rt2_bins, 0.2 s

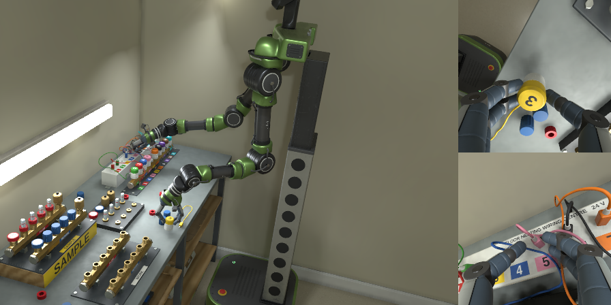R 764 -41 114, 74 7 -67, -18 -94 -30, 26, tips 0 -21 145, 12 19 147, -12 27 149. L 365 450 61, 5 -5 -100, 88 47 2, 27, tips 0 21 143, 12 -24 146, -12 -24 146. Base. Camera -161 1931 1119, 18 -89 -41, -96 -24 10

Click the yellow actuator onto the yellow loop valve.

0 118 126 151 128 128 129 184 128 122 128 128 134 128 128 129 127 128 126 166 130 114 106 229 128 128 128 128 128 128 128 128 128 128 128 128
